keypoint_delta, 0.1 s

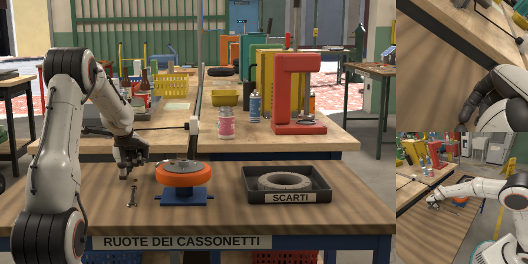R -256 512 1533, 0 100 4, 12 -4 99, 0, tips 24 52 154, 26 80 156, 9 61 99, -14 57 88, -30 57 80. Base. Camera 523, 0 22 97, 100 2 0

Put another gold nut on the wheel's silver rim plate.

R500462500t501504498i501496498m500500496r500500496l500500497 B500500500
